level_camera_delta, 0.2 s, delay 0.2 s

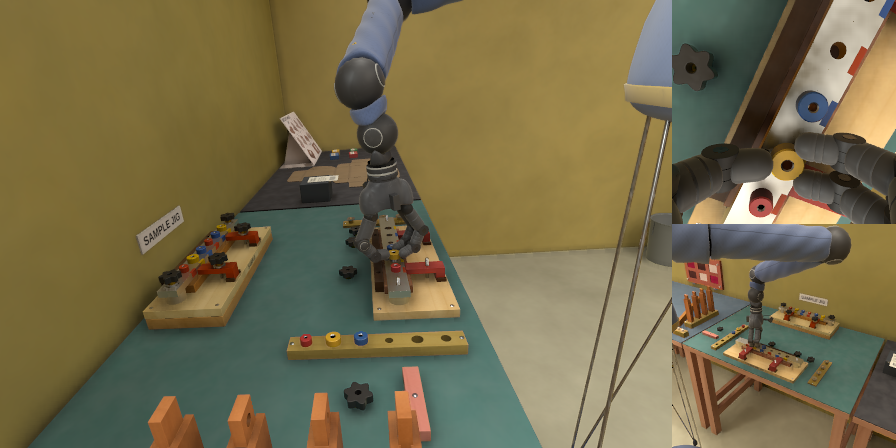R 89 365 726, 8 100 3, 94 -8 33, 15, tips 0 -20 158, 15 17 160, -15 18 160. Camera 426, -3 36 93, 100 9 0

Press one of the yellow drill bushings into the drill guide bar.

R500506499500500500486t500507497i500493496m500492495
